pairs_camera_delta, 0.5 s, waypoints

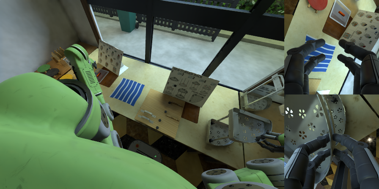R 701 268 557, -9 26 96, 32 92 -22, 0, tips 19 -5 146, 18 8 146, -18 8 146, -18 -5 146. L -359 -177 692, -21 3 98, 0 -100 3, 27, tips 18 21 147, 18 -21 147, -18 -21 147, -18 21 147. Base. Camera 901, 0 -53 -85

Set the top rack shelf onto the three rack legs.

R: position x=+0 y=+0 z=+0 rotation rx=+0.2 ry=-0.1 rz=+0.0 grip=+7 thumb thumb_x=+0 thumb_y=-8 thumb_z=-1 index index_x=+0 index_y=+8 index_z=+0 middle middle_x=+0 middle_y=+8 middle_z=+0 ring ring_x=+0 ring_y=-8 ring_z=+0 | L: position x=+0 y=+0 z=+0 rotation rx=+0.0 ry=+0.1 rz=-0.1 thumb thumb_x=+0 thumb_y=+0 thumb_z=+0 index index_x=+0 index_y=+0 index_z=+0 middle middle_x=+0 middle_y=+0 middle_z=+0 ring ring_x=+0 ring_y=+0 ring_z=+0 | base forward=+0 left=+0 turn_left=+0.0
